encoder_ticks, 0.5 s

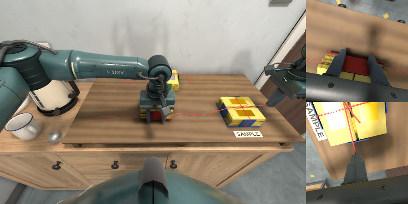R joints 99 73 -99 91 -87 90 -73, 452 -449 939, 1 0 -100, 100 0 1, 0. L joints 93 13 -98 96 -88 83 -97, 414 -12 896, 0 1 -100, -1 100 1, 46. Torso joints 355. Base. Head 0 45. Camera 111 0 1285, 71 0 -71, 0 -100 0
3180,2881,923,3082,1054,3068,1221,0,3109,2192,928,3136,1052,2990,945,46,355,0,0,2048,2049,2560

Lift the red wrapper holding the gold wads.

3182,2881,924,3083,1055,3070,1222,0,3108,2083,938,3120,1050,2990,1038,43,354,0,0,2048,2050,2560
